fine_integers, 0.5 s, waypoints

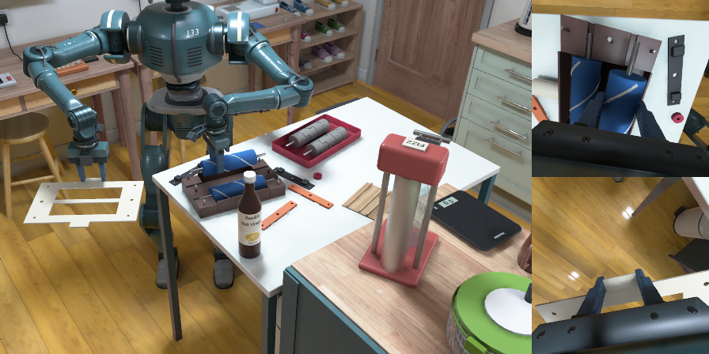R 546 -210 109, 1 0 -100, -5 100 0, 49. L 440 151 98, 0 0 -100, -90 -43 0, 51. Base. Camera 1941 279 1099, -82 2 -57, 1 100 2
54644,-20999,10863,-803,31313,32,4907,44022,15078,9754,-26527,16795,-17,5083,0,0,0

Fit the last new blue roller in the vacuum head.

54647,-21000,10919,-800,31264,34,3911,44156,15137,5878,-26703,16672,175,4309,0,19,-4
